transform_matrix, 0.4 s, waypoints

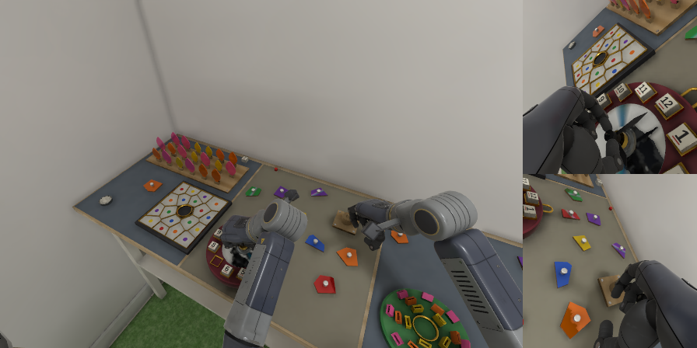R 504 -200 887, 0 1 -100, 91 42 0, 18, tips 16 24 106, 17 70 108, 6 43 74, -10 40 66, -21 39 60. L 479 101 830, 2 6 -100, -40 -91 -7, 4, tips 17 -32 108, 19 -58 109, 7 -44 63, -10 -41 57, -22 -41 52. Base. Camera 116 -16 1413, 74 12 -66, 14 -99 -2
right matrix: -0.419 0.908 0.001 0.504 0.908 0.419 0.005 -0.200 0.004 0.003 -1.000 0.887; gripper: 0.018; thumb: 0.016 0.024 0.106; index: 0.017 0.070 0.108; middle: 0.006 0.043 0.074; ring: -0.010 0.040 0.066; little: -0.021 0.039 0.060
left matrix: 0.916 -0.400 0.024 0.479 -0.400 -0.914 0.063 0.101 -0.003 -0.067 -0.998 0.830; gripper: 0.004; thumb: 0.017 -0.032 0.108; index: 0.019 -0.058 0.109; middle: 0.007 -0.044 0.063; ring: -0.010 -0.041 0.057; little: -0.022 -0.041 0.052
base: 0.000 0.000 0.000

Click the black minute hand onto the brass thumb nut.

right matrix: -0.419 0.908 0.001 0.505 0.908 0.419 0.005 -0.200 0.004 0.003 -1.000 0.887; gripper: 0.019; index: 0.018 0.071 0.108; middle: 0.006 0.044 0.073
left matrix: 0.917 -0.399 0.026 0.479 -0.399 -0.915 0.061 0.102 -0.001 -0.066 -0.998 0.831; gripper: 0.011; thumb: 0.017 -0.027 0.108; index: 0.018 -0.063 0.108; middle: 0.007 -0.044 0.064; ring: -0.009 -0.041 0.057; little: -0.021 -0.041 0.052
